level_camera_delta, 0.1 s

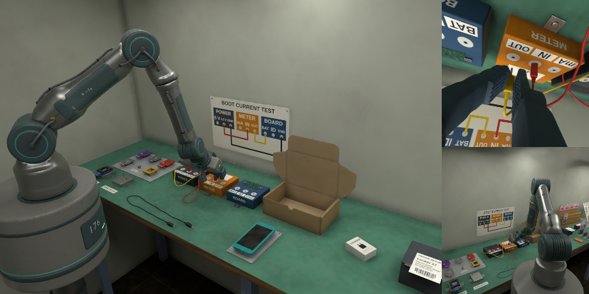R -44 659 1276, 34 73 58, -83 -5 55, 10. Base. Camera 1606, -2 39 92, 100 6 0

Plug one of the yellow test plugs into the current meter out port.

R500502500500500500490 B500500500
